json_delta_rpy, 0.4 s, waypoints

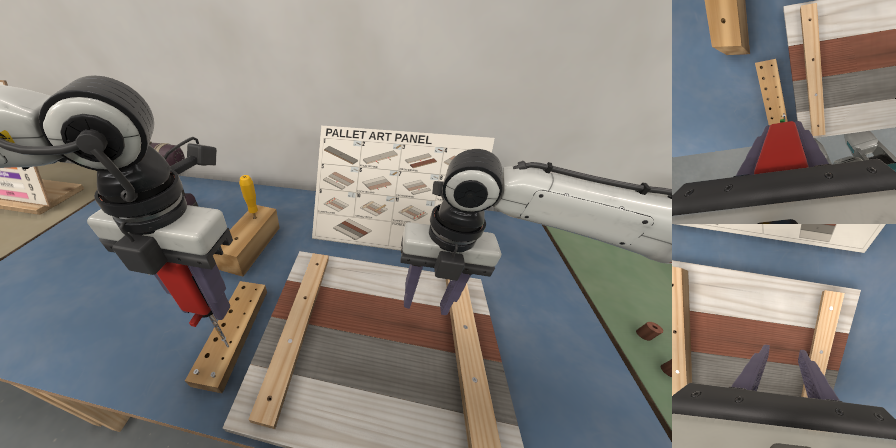R 439 -166 88, 0 0 -100, -21 -98 0, 54. L 375 189 180, 0 0 -100, -20 -98 0, 42. Base. Head 0 40. Camera 154 1 516, 77 0 -64, 0 -100 0

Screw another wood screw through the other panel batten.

{"right": {"position": {"x": 0.3, "y": -0.4, "z": -0.6}, "rotation": {"roll": 0.1, "pitch": 0.0, "yaw": 0.0}}, "left": {"position": {"x": 81.3, "y": -81.9, "z": 15.2}, "rotation": {"roll": -0.1, "pitch": 0.0, "yaw": -0.1}, "grip": 0.25}, "head": {"pan": -0.1, "tilt": 0.0}}
